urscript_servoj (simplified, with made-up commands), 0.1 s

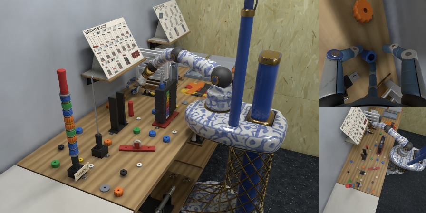R joints 24 78 -8 48 61 37 -25, 764 -249 33, 61 17 -77, 60 -73 32, 50, tips 0 -33 147, 29 16 147, -28 16 147. Torso joints 587. Base. Camera -309 1477 955, 39 -79 -46, -90 -44 0
servoj([0.4267, 1.3544, -0.1479, 0.8396, 1.0640, 0.6477, -0.4284])
rq_move(166)
set_thumb([0.000, -0.033, 0.147])
set_index([0.029, 0.016, 0.147])
set_middle([-0.028, 0.016, 0.147])
set_torso([0.587])
set_base([0.000, 0.000, 0.0000])

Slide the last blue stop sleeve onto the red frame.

servoj([0.4261, 1.3569, -0.1462, 0.8367, 1.0653, 0.6443, -0.4291])
set_thumb([0.000, -0.032, 0.147])
set_index([0.029, 0.016, 0.146])
set_middle([-0.029, 0.016, 0.147])
